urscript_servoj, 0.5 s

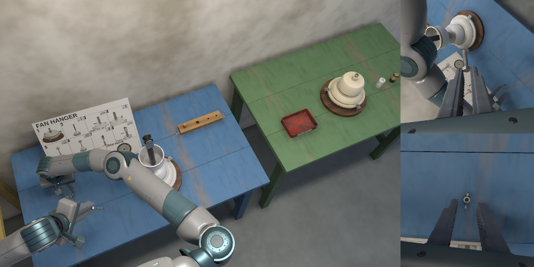R joints 89 -2 -123 46 -66 66 -109, 747 -4 65, -1 0 -100, 46 89 0, 34. L joints 89 21 -48 130 91 -97 133, 447 -24 472, 25 -52 -82, -35 74 -58, 12. Torso joints 688. Base. Camera -59 -17 1655, 34 -34 -88, -69 -73 2
servoj([1.5463, -0.0350, -2.1536, 0.8058, -1.1601, 1.1454, -1.9040]) # right
rq_move(188) # right
servoj([1.5475, 0.3681, -0.8319, 2.2750, 1.5954, -1.6984, 2.3170]) # left
rq_move(231) # left
set_torso([0.688])
set_base([0.000, 0.000, 0.0000])

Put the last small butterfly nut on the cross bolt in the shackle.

servoj([1.5246, -0.0415, -2.1593, 0.7880, -1.1696, 1.1313, -1.9069]) # right
rq_move(255) # left
